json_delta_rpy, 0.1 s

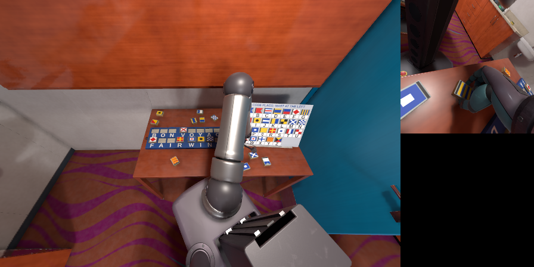R 243 -211 24, 0 0 -100, -20 98 0, 25, tips 15 19 125, 15 74 126, 6 44 74, -10 40 66, -21 39 60. Base. Camera 6 116 831, 52 -29 -81, -48 -88 0

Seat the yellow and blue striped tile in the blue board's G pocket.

{"arm": {"grip": 0.08, "thumb": {"thumb_x": 0.1, "thumb_y": 6.8, "thumb_z": -1.6}, "index": {"index_x": 0.1, "index_y": -6.3, "index_z": -1.5}, "middle": {"middle_x": 0.0, "middle_y": 0.0, "middle_z": -2.0}, "ring": {"ring_x": 0.1, "ring_y": 0.1, "ring_z": -2.9}, "little": {"little_x": 0.5, "little_y": 0.0, "little_z": -1.6}}}
